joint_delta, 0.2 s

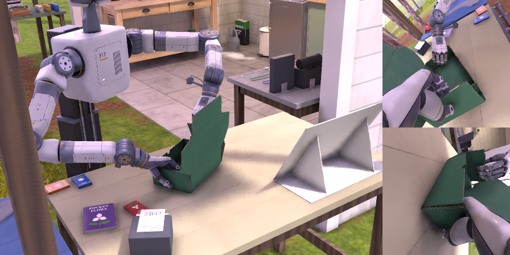R joints 24 53 -47 104 74 -33 -70, 533 -185 19, 57 5 -82, 6 99 10, 6, tips 12 36 124, 21 55 124, 4 58 124, -13 59 121, -28 60 109. L joints 86 37 -99 96 105 -50 -36, 517 58 133, -1 5 -100, -5 100 5, 24, tips 15 -25 125, 21 -65 125, 4 -64 125, -13 -66 122, -28 -69 110. Torso joints 716. Base. Camera 1418 -1355 880, -51 76 -40, 84 54 -5

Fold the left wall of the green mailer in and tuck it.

R493498498494505513484494t503512496i499496498m500498500r500498499l500498499 L499499500498501500499539t500526497i500483500m500485500r500485499l500485499 B500500500
